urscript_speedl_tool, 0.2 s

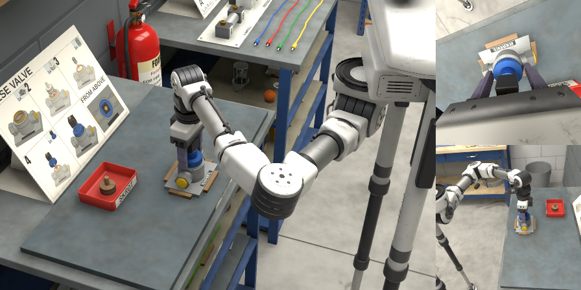R -68 1026 1250, 0 100 0, -44 0 -90, 66. Base. Camera 1997, 0 62 78, 100 0 0

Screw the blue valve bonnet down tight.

speedl(in_tool([0.000, 0.002, 0.000, 0.00, 0.00, -1.04]), a=5)
rq_move(89)
set_base([0.000, 0.000, 0.00])
